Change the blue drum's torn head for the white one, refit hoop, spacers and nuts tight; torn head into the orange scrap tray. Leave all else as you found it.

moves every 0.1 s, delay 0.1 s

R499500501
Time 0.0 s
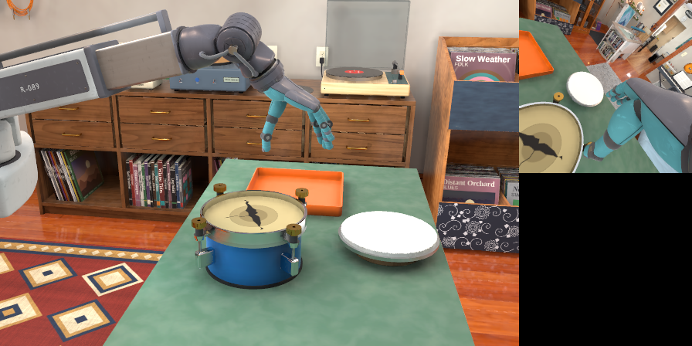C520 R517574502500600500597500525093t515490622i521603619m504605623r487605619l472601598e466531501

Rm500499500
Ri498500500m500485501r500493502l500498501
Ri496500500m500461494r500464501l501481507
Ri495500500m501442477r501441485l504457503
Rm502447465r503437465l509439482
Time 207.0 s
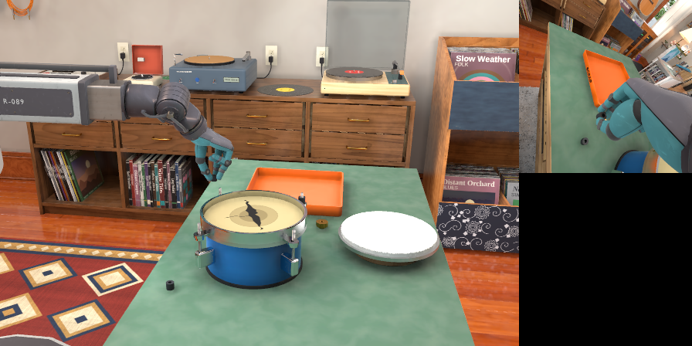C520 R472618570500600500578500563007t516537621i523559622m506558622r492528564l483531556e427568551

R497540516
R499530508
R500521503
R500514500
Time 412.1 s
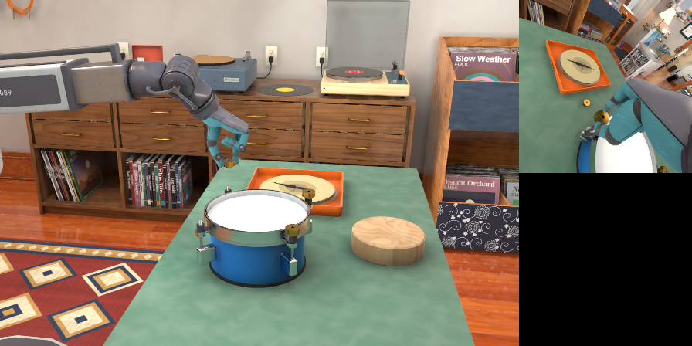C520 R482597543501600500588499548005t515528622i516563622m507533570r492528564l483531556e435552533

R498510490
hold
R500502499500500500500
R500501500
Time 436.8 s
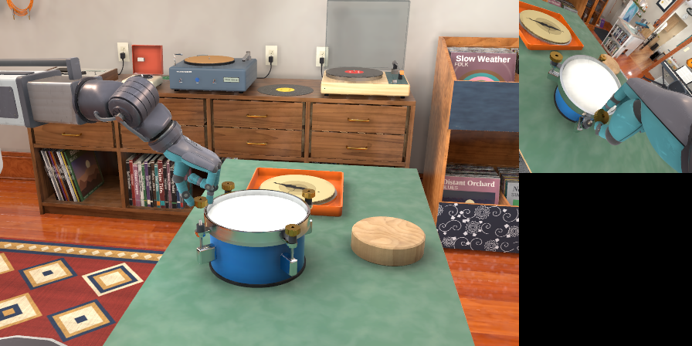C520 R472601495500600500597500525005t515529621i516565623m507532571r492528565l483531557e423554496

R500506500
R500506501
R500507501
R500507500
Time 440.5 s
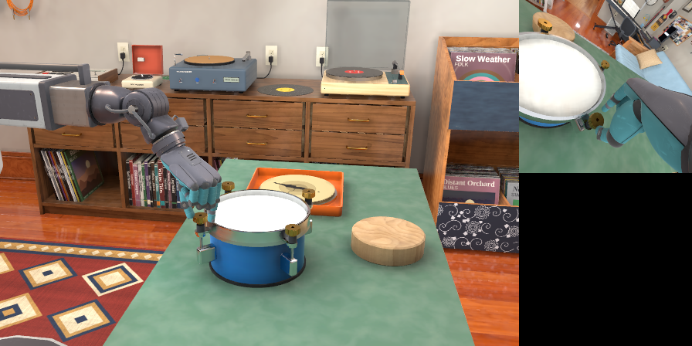C520 R473607494500600500587500451014t509521622i516567623m507533575r492529569l483530561e423560513

R502502517t508507500m500501503r500501503l500501504
R483502516t506510499i500501500m500501503r500501503
R480501501t501503500i500501500m500501505r500501503
R487501484t499500500m499502507r500501503l500501502
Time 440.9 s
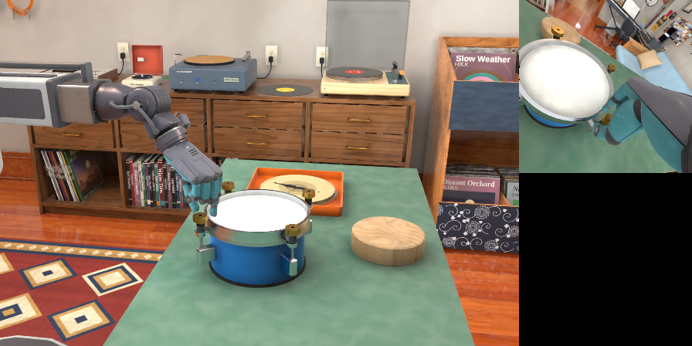C520 R471607501500600500587500451010t517526622i515569623m507534579r492530574l483531565e423560519

R487502480i500501500r500501503l500501502
R483502484l500501502
R499502484t499499500i499495499l500500503
R518502484l500500503
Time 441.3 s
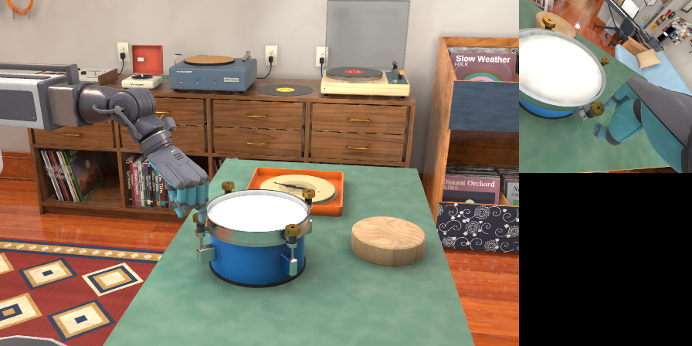C520 R466607493500600500587500451014t516525622i515572623m506536585r492531577l482532567e417560514

R521502499m500500501
R513501516i500501500
R514501520
R517501516t506503500
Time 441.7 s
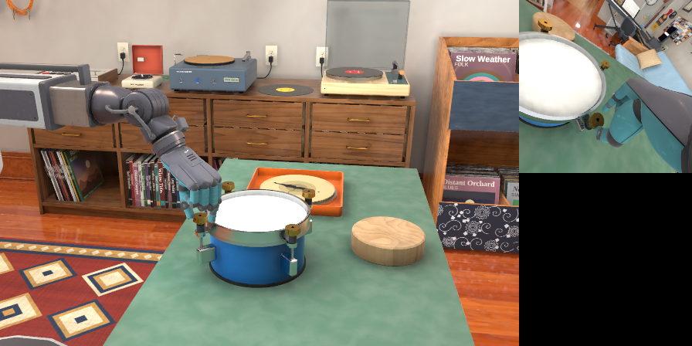C520 R473607494500600500587500451017t510521622i515569622m506536586r492531578l482532569e423560513

R502502517t507507499
R483502516t505510498
R480501502t501504499r499500500
R487501484t499500500l500501501
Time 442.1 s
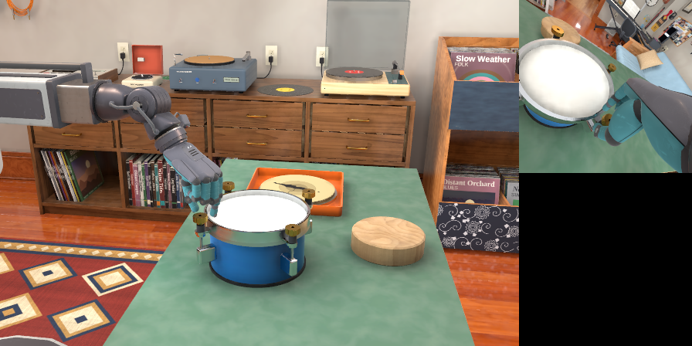C520 R471608501500600500587500451012t517526621i515569623m506536587r492531578l482532570e423560519

R487502480
R483502483
R499502484
R519501484i500494500
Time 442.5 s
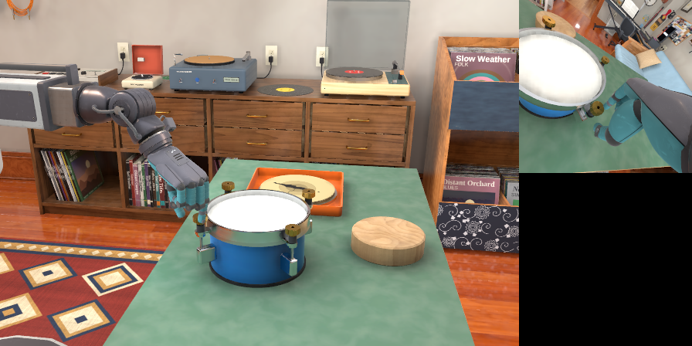C520 R466608493500600500587500451014t516525622i515572623m506536586r491531578l482532570e417560514

R521501499i500499500
R513501516
R514502521
R517502517
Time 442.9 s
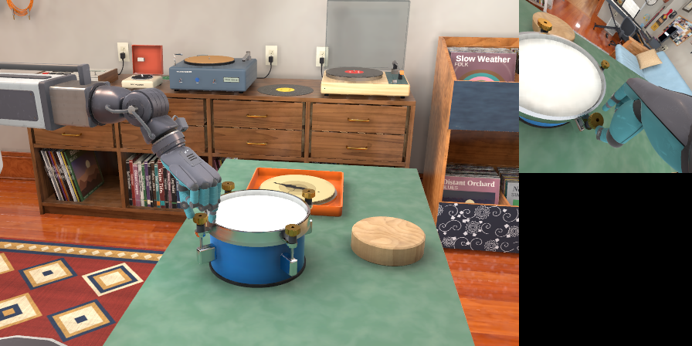C520 R473607494500600500587500451016t510521622i515569623m506536586r491531578l482532570e423560513

R502503517t507507500
R483502516t505509499
R480501501t501503500
R487501484t499500500
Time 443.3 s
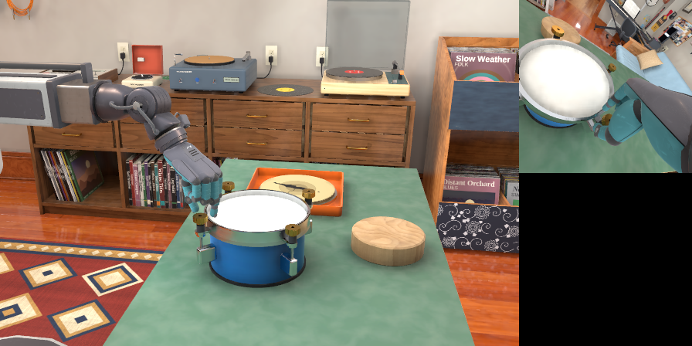C520 R471608501500600500587500451012t517526622i515569623m506536586r491531578l482532570e423560519

R487502480
R481502485
R485502493i500495500
Ri500493500
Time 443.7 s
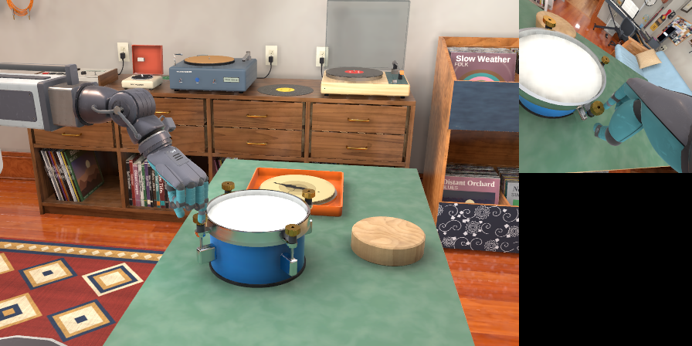C520 R465608494500600500587500451014t515525622i515573623m506536586r491531578l482532570e416560514

Ri500498500
hold
R503501499
R514501491i500501500
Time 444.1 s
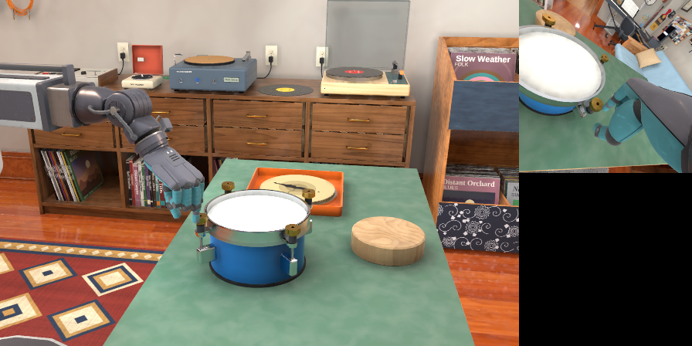C520 R465608494500600500587500451012t515525622i515569623m506536586r491531578l482532570e415560514

R525501486
R522502499
R513502516
R514501521
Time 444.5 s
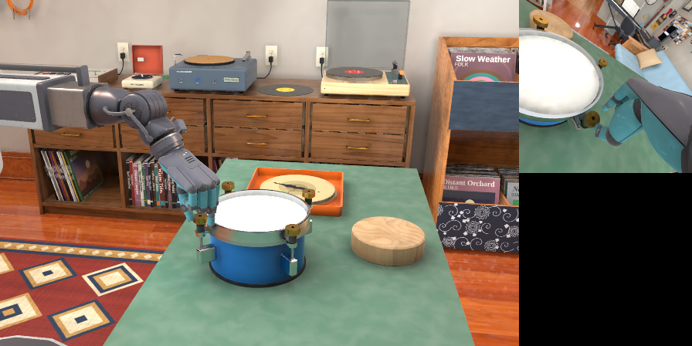C520 R472608492500600500587500451014t511524622i515570623m506536586r491531578l482532570e423560511

R517501517t506502500
R502502517t508507499
R482502516t505509499
R479501501t501503500
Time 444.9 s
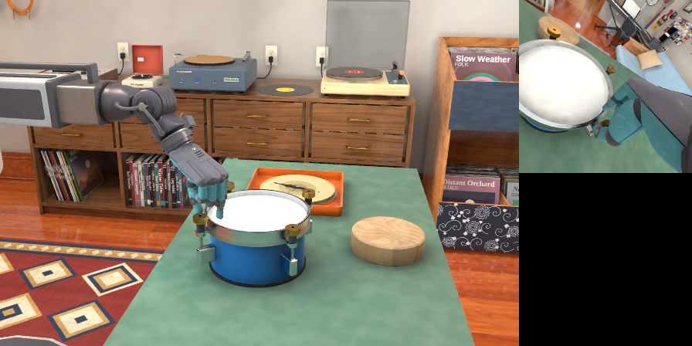C520 R474608500500600500587500451014t516524622i515570623m506536586r491531578l482532570e426560517

R487501484t499500500
R487502480
R483502484
R499502484i500495499
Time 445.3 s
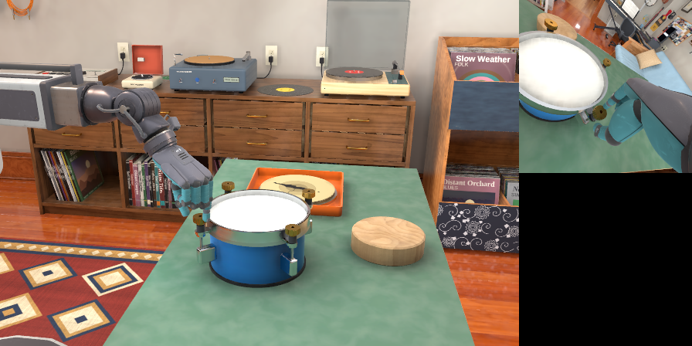C520 R467608495500600500587500451015t516525622i515574623m506536586r491531578l482532570e419560515

R519502484i500494499
R521502499i500498500
R513501516i500501500
R514501521
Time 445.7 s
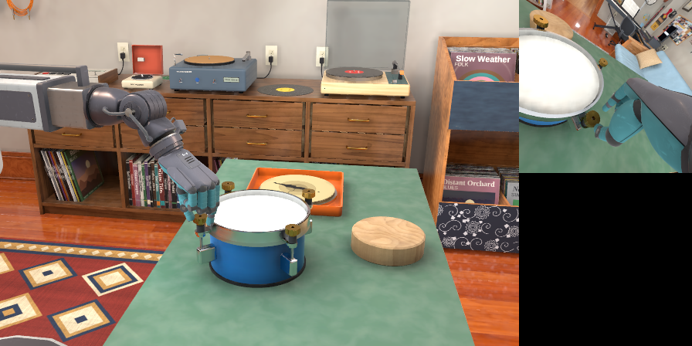C520 R472608492500600500587500451013t512524622i515569623m506536586r491531578l482532570e422560511

R517502517
R502502517t506507500
R483502516t504509499
R480501501t501503500
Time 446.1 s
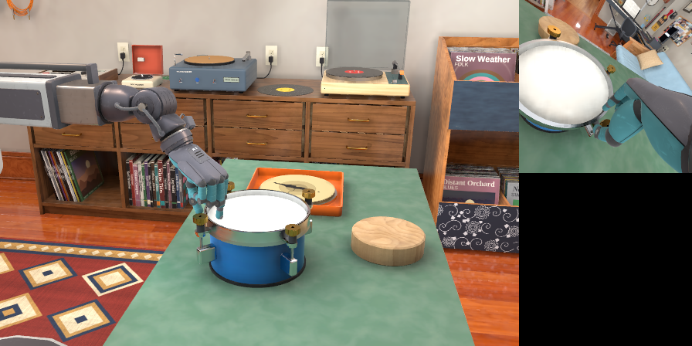C520 R474608500500600500587500451014t515524622i515570623m506536586r491531578l482532570e426560517

R487501484
R487501480t499499500
R483502484
R499502484t499499500i499495500
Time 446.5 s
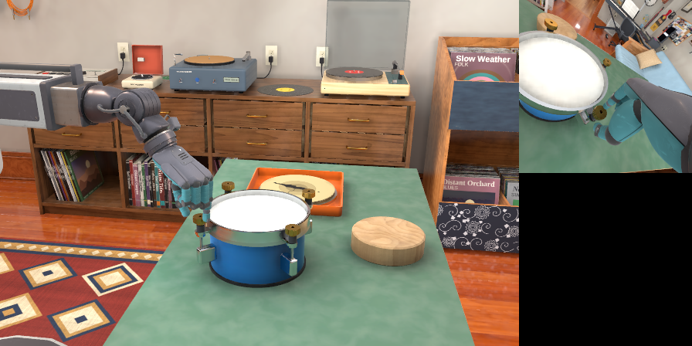C520 R467608495500600500587500451014t516526622i515574623m506536586r491531578l482532570e419560515

R518502484i500494499
R521501499i500499500
R513501516
R514501521
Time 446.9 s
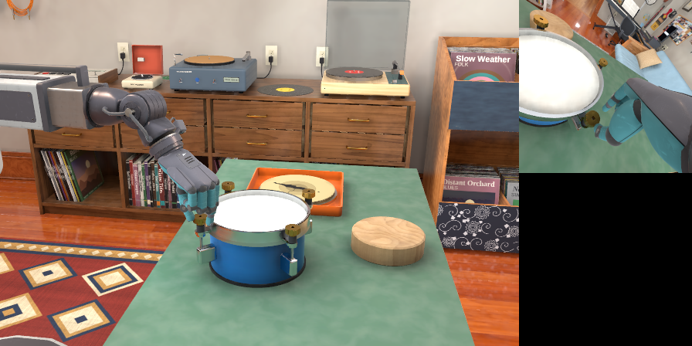C520 R472608492500600500587500451013t512524622i515569623m506536586r491531578l482532570e422560511

R518502517t506502500
R502502517t507507499
R483502516t505509499
R480501501t501503500
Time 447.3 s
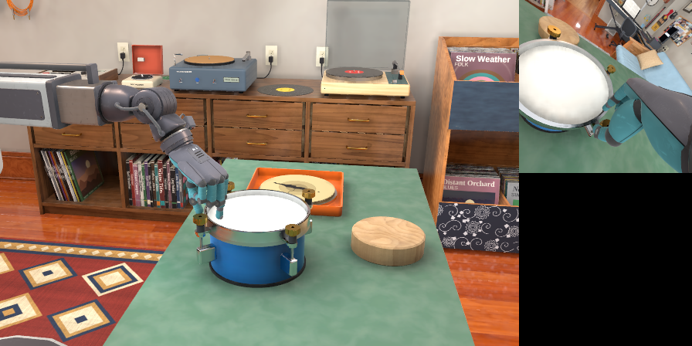C520 R474608500500600500587500451014t516524622i515570623m506536586r491531578l482532570e426560517

R487501484t499500500
R486502480
R483502484
R499502484
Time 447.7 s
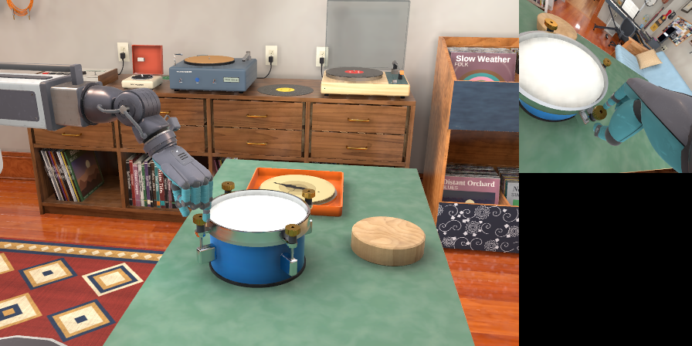C520 R467608495501600500587499451015t516526622i515574623m506536586r491531578l482532570e418560515

R519502484i500494499
R521502499i500498500
R513501516i500501500
R514501521i500502500
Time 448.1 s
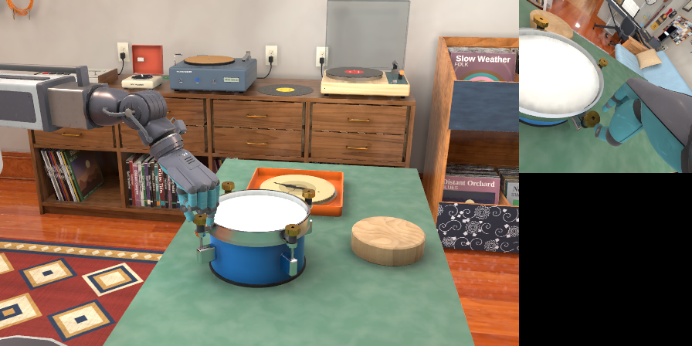C520 R472608492500600500587500451013t512525622i515569623m506536586r491531578l482532570e422560511

R517502517
R502502517t507506500
R483502516t505508499
R480501501t501503500
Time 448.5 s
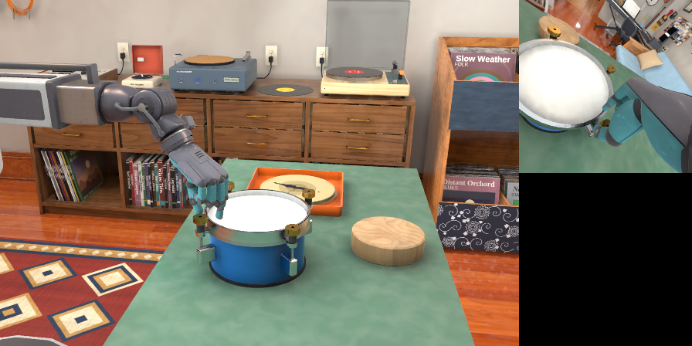C520 R474608500500600500587500451014t515524622i515570623m506536586r491531578l482532570e426560517

R487501484t499500500
R487502480
R481502486
R485502493i500495500
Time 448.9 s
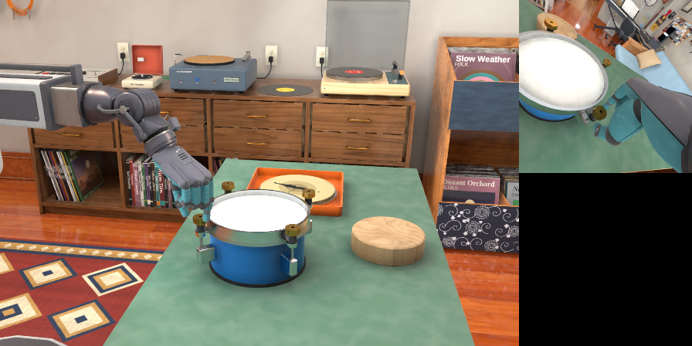C520 R467608495501600500587500451015t515525622i515575623m506536586r491531578l482532570e418560515

Ri500493500
Ri500497500
Ri500499500
R503501499
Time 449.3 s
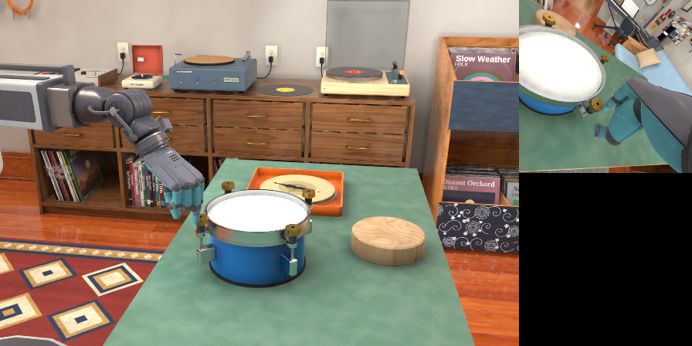C520 R464608494500600500587500451013t515525622i515569623m506536586r491531578l482532570e415560514

R514501491
R525502486i500501500
R522502499
R513501517
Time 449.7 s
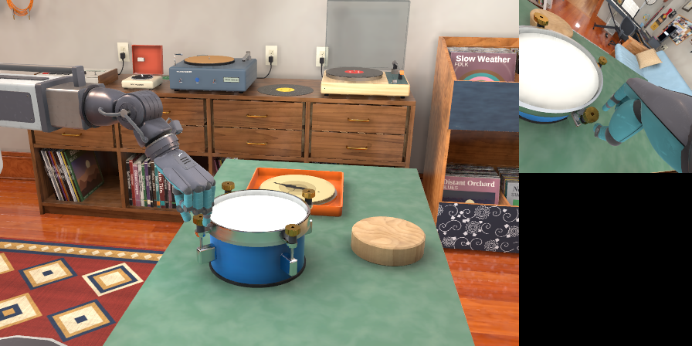C520 R471608490500600500587500451013t515525622i515570623m506536586r491531578l482532570e421560510

R513501521
R517502517t506503500
R502502517t507507499
R482502515t505509499
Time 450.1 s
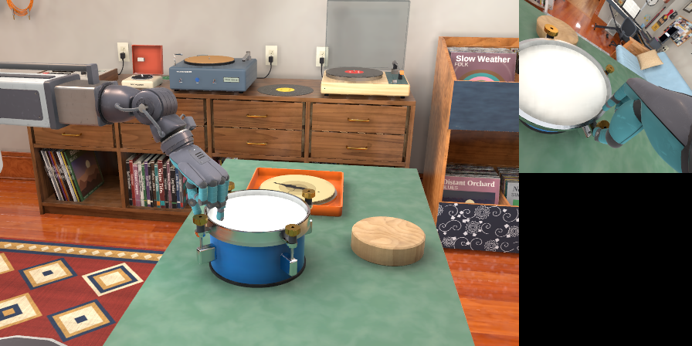C520 R476608498500600500587500451017t514522623i515570623m506536586r491531578l482532570e426560516

R479501501t501502500
R487501484t499500500
R487502481
R483502484i499497500
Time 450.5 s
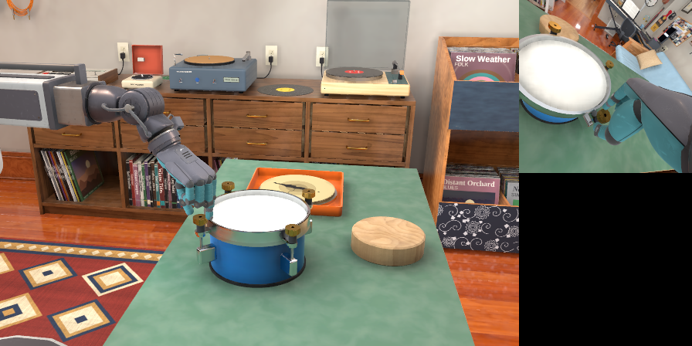C520 R469608497501600500587500451014t516526622i516573623m506536586r491531578l482532570e420560517

R499502484t499499500
R518502483i500494499
R521502499i500498500
R513501516
